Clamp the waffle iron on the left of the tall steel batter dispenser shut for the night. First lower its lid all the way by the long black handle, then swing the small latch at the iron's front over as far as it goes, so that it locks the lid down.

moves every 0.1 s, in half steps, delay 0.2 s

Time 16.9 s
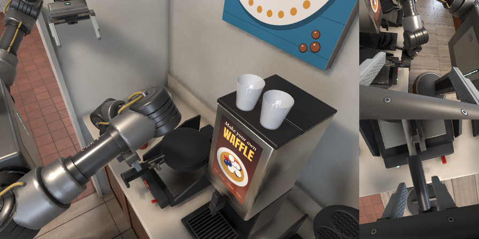C542 R470702401521597514556500417043e493601359 L428593431535563431410504457110e357590501

R574500532496500505500
R554514525
R531516514
R514512505
hold
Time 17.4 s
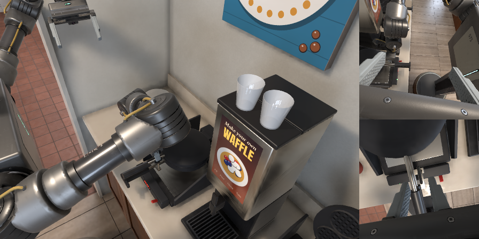C542 R486701408517598511556500417032e497602353 L428593431535564431410503457110e357590501

hold
hold
hold
hold
hold
hold
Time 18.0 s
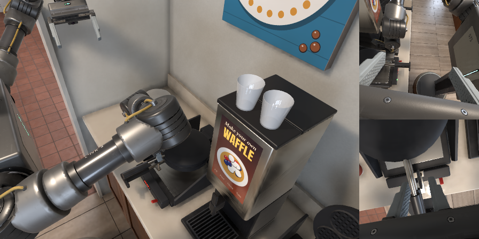C542 R486702408518598512556500417032e498602353 L428593431535564431410504457110e357590501

hold
R503522500
R506542501
R506546501
R507528502500498500468
R504512502
hold
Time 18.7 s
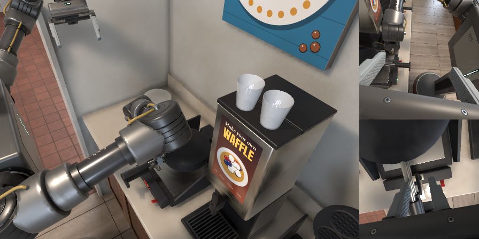C542 R487708408518598511556500417032e499608355 L428593431535564431410503457110e357590501

hold
hold
hold
hold
hold
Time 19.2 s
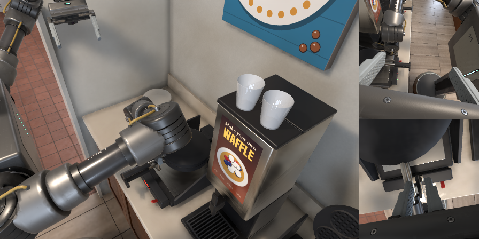C542 R487709408518598512556500417006e499608355 L428593431535564431410504457110e357590501

R500500500500504500500
R500500500500518500500
R502500499500536500500
R500500497500556500500
R500500497500574500500e483506530
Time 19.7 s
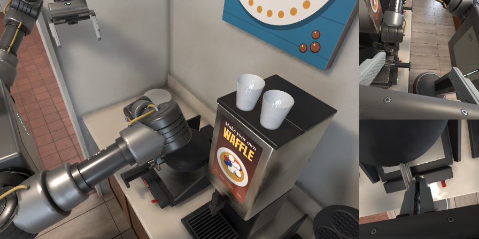C542 R487709408519598510547500412004e498609356 L428593431535564431410504457110e357590501

R499500498498586501500
R499500498498592501500e477506537
R499500498498592501500e473498538
R499500498500592500500
R499500498500590500500e477500530
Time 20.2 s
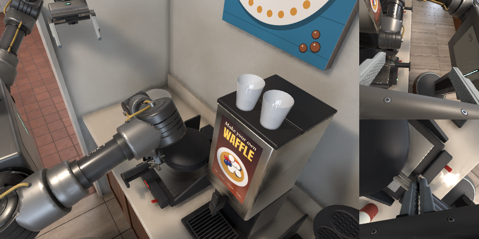C542 R488709408520598496479500402005e494610363 L428593431535564431410504457110e357590501

R499500498499584498500e479498526
R500500500499572498500
R500500500500562500500
R500500500500548500500e495502506
R500500500500532500500e489488508
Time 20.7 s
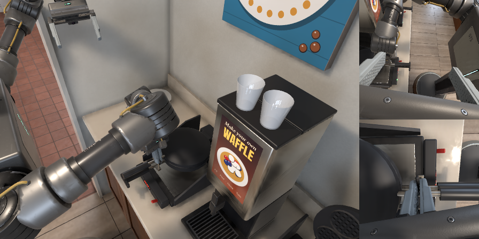C542 R487709408513598484424500436004e491611367 L428593431535564431410504457110e357590501

R500500500500516500500
hold
hold
hold
hold
R500500500500508500523
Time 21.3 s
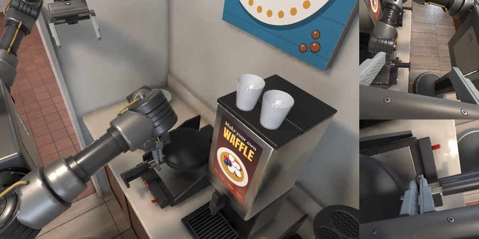C542 R487709408511598483416500445005e490609368 L428593431535564431410504457110e357590501

hold
hold
hold
hold
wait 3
R498490501500500500500
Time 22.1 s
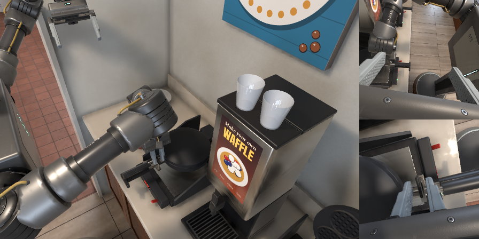C542 R487709408511598483415500447028e490609368 L428593431535564431410504457110e357590501

R495474504500498500500
R492448509500498500540
R487424510500498500540e479442498
R486408508500500500540e468420497
R483404508500500500532e462414493
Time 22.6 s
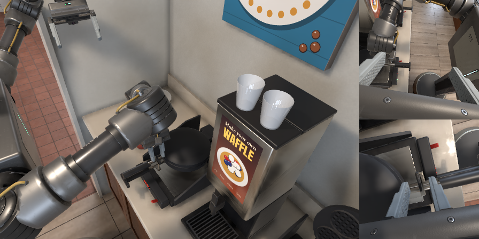C542 R486700409511598483415500447047e488603368 L428593431535564431410503457110e357590501

R484406505
R484414502
R487428500e467442489
R489446498e467448492
R493464498
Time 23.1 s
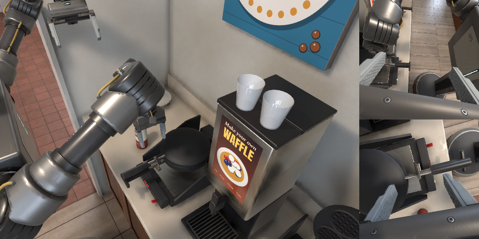C542 R482679410511598483415500447079e480586365 L428593431535564431410504457110e357590501

hold
R500494500
hold
hold
hold
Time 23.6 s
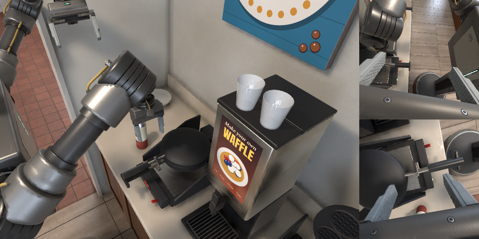C542 R481674410511598483415500447079e477581364 L428593431535564431410504457110e357590501

hold
hold
hold
hold
hold
hold
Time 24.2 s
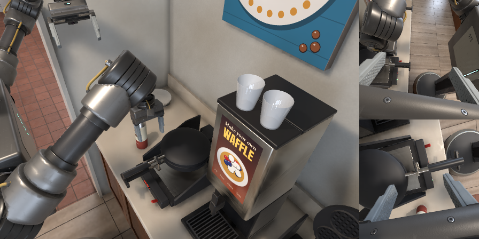C542 R481674410511598483415500447079e477582364 L428593431535564431410504457110e357590501

hold
hold
hold
hold
hold
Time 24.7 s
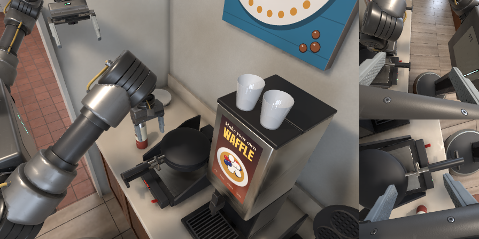C542 R481674410511598483415500447079e477582364 L428593431535564431410504457110e357590501

done
